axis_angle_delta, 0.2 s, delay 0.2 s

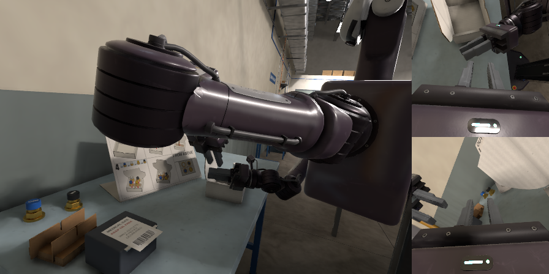R 434 102 136, 71 70 6, 50 -45 -74, 26. L 390 141 200, 9 -56 -83, -99 -17 1, 26. Base. Camera -32 621 391, 69 -70 -18, -70 -71 8

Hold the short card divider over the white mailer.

right position: 0.7 5.2 5.2; rotation: 0.98 -0.19 0.06 18.4
left position: 5.6 6.5 1.4; rotation: 0.07 0.18 0.98 8.6
base: 0.0 0.0 0.0
